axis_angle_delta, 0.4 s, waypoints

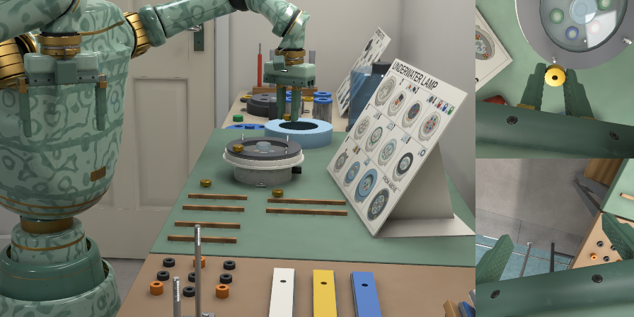R 358 -371 1037, -1 0 -100, 67 75 -1, 110. L 545 210 955, -1 0 -100, -99 17 1, 23. Base. Camera 1089 -1316 1319, -39 88 -28, 91 40 0

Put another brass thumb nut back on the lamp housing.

right position: 0.0 0.0 0.0
left position: 0.0 0.0 -0.5; rotation: -0.35 -0.52 -0.78 0.3; gripper: 1.2
base: 0.0 0.0 0.0
